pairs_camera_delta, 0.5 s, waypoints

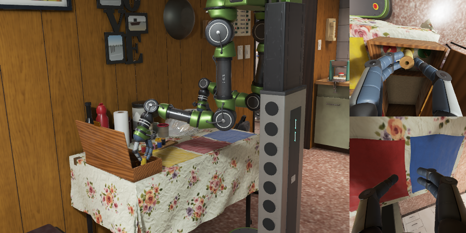R 198 35 2208, 25 87 42, 65 -47 59, 39, tips 0 -29 145, 12 27 147, -12 27 147. L -148 192 1679, 3 97 22, -70 18 -69, 19, tips 0 19 145, 12 -17 146, -12 -18 146. Base. Camera 647, -3 -97 -22

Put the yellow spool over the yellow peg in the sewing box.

R: position x=+0 y=+0 z=+0 grip=+1 thumb thumb_x=+0 thumb_y=+0 thumb_z=+0 index index_x=+0 index_y=+0 index_z=+0 middle middle_x=+0 middle_y=+0 middle_z=+0 | L: position x=+0 y=+15 z=+3 grip=-15 thumb thumb_x=+0 thumb_y=-9 thumb_z=-3 index index_x=+0 index_y=+10 index_z=-4 middle middle_x=+0 middle_y=+9 middle_z=-3
